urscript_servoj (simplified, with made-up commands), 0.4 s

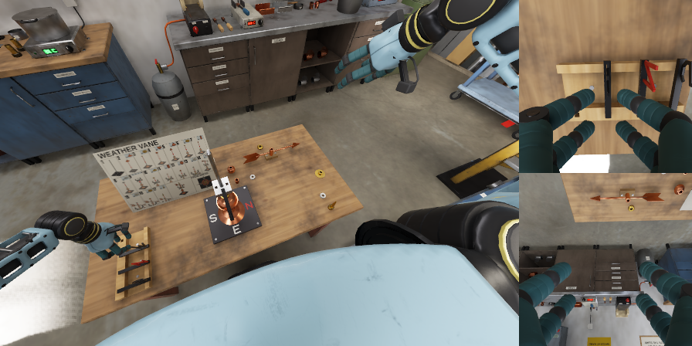R joints 104 96 -75 123 87 -81 -63, 454 -397 552, 62 0 -79, 0 100 0, 65, tips 19 -41 131, 19 41 131, -19 40 131, -19 -40 131. L joints 45 72 -78 95 73 -61 25, 397 396 130, -1 0 -100, -100 1 1, 21, tips 19 19 131, 19 -18 131, -19 -19 131, -19 19 131. Torso joints 797. Base. Camera 118 -23 783, 51 -18 -84, -34 -94 0
right: servoj([1.8196, 1.6760, -1.3122, 2.1486, 1.5209, -1.4177, -1.0917])
right: rq_move(106)
right: set_thumb([0.019, -0.041, 0.131])
right: set_index([0.019, 0.041, 0.131])
right: set_middle([-0.019, 0.040, 0.131])
right: set_ring([-0.019, -0.040, 0.131])
left: servoj([0.7835, 1.2499, -1.3683, 1.6513, 1.2691, -1.0580, 0.4417])
left: rq_move(208)
left: set_thumb([0.019, 0.019, 0.131])
left: set_index([0.019, -0.018, 0.131])
left: set_middle([-0.019, -0.019, 0.131])
left: set_ring([-0.019, 0.019, 0.131])
set_torso([0.797])
set_base([0.000, 0.000, 0.0000])

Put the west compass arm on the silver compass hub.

right: servoj([1.8209, 1.6756, -1.3107, 2.1489, 1.5215, -1.4203, -1.0912])
right: rq_move(107)
right: set_index([0.019, 0.041, 0.130])
left: servoj([0.7873, 1.1981, -1.4390, 1.5592, 1.2637, -0.9762, 0.4440])
set_base([0.000, 0.000, -0.0004])
